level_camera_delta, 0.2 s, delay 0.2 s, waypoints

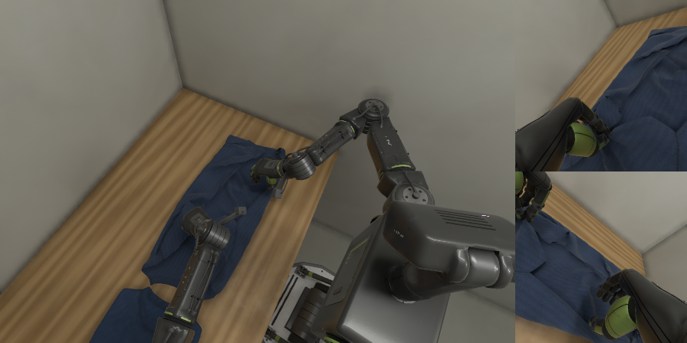R 65 879 458, 0 100 1, -85 0 53, 32, tips 15 23 125, 21 70 125, 4 71 126, -13 71 122, -28 73 109. L -129 891 299, 0 100 0, 65 0 -76, 0, tips 15 -41 124, 22 -51 126, 7 -49 126, -13 -47 122, -28 -49 109. Base. Camera 984, 5 87 50, 100 -5 0

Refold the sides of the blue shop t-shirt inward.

R500500500500500500499t500499500i500500500m500500499r500500500l500499500 L478516504500488500500t505466481i496521490m497512493r500500500l500499500 B500500500
